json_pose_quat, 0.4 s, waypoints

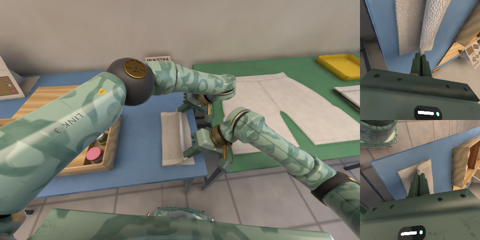R 337 -11 60, -12 64 -76, -13 75 65, 3. L 540 24 57, 13 65 -74, -13 76 64, 3. Base. Head 4 54. Camera 172 5 486, 59 4 -81, 7 -100 0
{"right": {"position": [0.337, -0.011, 0.060], "rotation": [0.033, 0.084, -0.934, -0.346], "gripper": 0.003}, "left": {"position": [0.540, 0.024, 0.057], "rotation": [0.086, -0.037, 0.933, 0.347], "gripper": 0.003}, "base": [0.000, 0.000, 0.000], "head": [0.069, 0.941]}

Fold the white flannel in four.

{"right": {"position": [0.339, -0.019, 0.044], "rotation": [0.037, 0.083, -0.931, -0.353], "gripper": 0.004}, "left": {"position": [0.541, 0.016, 0.040], "rotation": [0.094, -0.033, 0.930, 0.355], "gripper": 0.000}, "head": [0.067, 0.941]}
